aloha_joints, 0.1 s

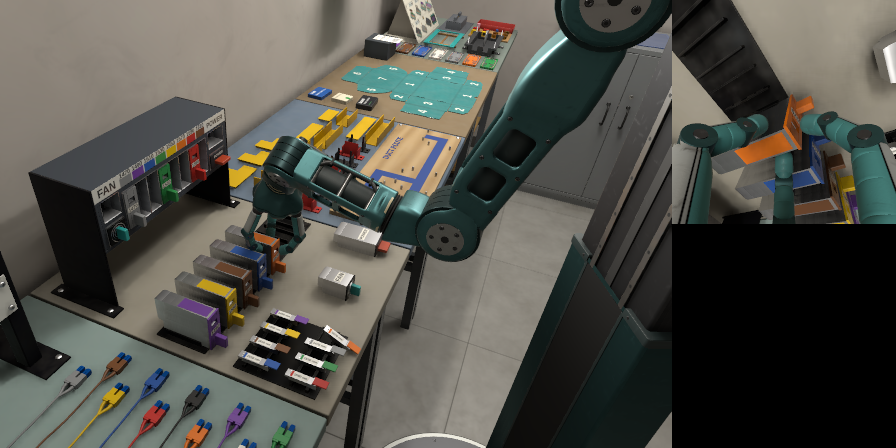R joints 25 11 92 -35 -76 -117, 445 -239 74, 13 -6 -99, -8 99 -7, 36, tips 0 -26 152, 23 13 152, -23 13 152. Torso joints 811. Base. Camera 395 551 684, -8 -81 -58, -100 4 7
[0.439, 0.200, 1.614, -0.611, -1.325, -2.049, 0.25, 0.000, -0.026, 0.152, 0.023, 0.013, 0.152, -0.023, 0.013, 0.152, 0.811, 0.000, 0.000, 0.000]

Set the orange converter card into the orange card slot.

[0.440, 0.200, 1.614, -0.611, -1.325, -2.049, 0.19, 0.000, -0.021, 0.152, 0.019, 0.011, 0.152, -0.021, 0.012, 0.152, 0.811, 0.000, 0.000, 0.000]
